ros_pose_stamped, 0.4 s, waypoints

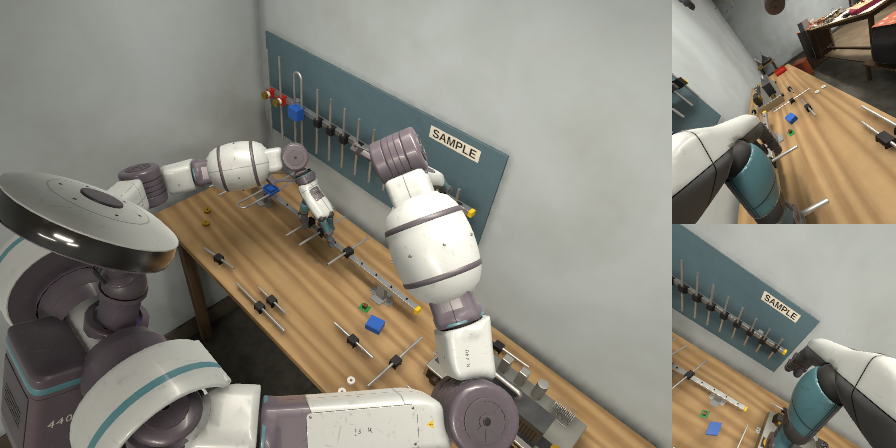R 688 -157 505, 0 0 -100, 100 0 0, 119, tips 21 -14 152, 30 130 154, 6 130 155. L 739 214 146, 1 -3 -100, -5 100 -3, 65, tips 22 0 153, 22 -117 155, 9 -54 93. Base. Camera 10 -599 1211, 51 52 -68, 74 -68 4
right_pose: {position: {x: 0.6877, y: -0.1567, z: 0.5051}, orientation: {x: 0.707, y: 0.708, z: -0.002, w: 0.001}}
right_gripper: {position: 0.1190}
right_thumb: {thumb_x: 0.0213, thumb_y: -0.0136, thumb_z: 0.1519}
right_index: {index_x: 0.0299, index_y: 0.1296, index_z: 0.1536}
right_middle: {middle_x: 0.0057, middle_y: 0.1302, middle_z: 0.1545}
left_pose: {position: {x: 0.7389, y: 0.2143, z: 0.1460}, orientation: {x: -0.024, y: 1.000, z: -0.017, w: 0.003}}
left_gripper: {position: 0.0649}
left_thumb: {thumb_x: 0.0216, thumb_y: -0.0004, thumb_z: 0.1533}
left_index: {index_x: 0.0217, index_y: -0.1174, index_z: 0.1546}
left_middle: {middle_x: 0.0088, middle_y: -0.0541, middle_z: 0.0927}
base: {forward: 0.0000, left: 0.0000, turn_left: 0.000}

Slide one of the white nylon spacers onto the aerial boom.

right_pose: {position: {x: 0.6877, y: -0.1571, z: 0.5050}, orientation: {x: 0.707, y: 0.708, z: -0.002, w: 0.001}}
right_thumb: {thumb_x: 0.0212, thumb_y: -0.0135, thumb_z: 0.1519}
left_pose: {position: {x: 0.7033, y: 0.1488, z: 0.1270}, orientation: {x: 0.018, y: 1.000, z: -0.016, w: 0.003}}
left_gripper: {position: 0.0412}
left_thumb: {thumb_x: 0.0220, thumb_y: -0.0171, thumb_z: 0.1454}
left_index: {index_x: 0.0217, index_y: -0.1004, index_z: 0.1487}
left_middle: {middle_x: 0.0080, middle_y: -0.0548, middle_z: 0.0924}
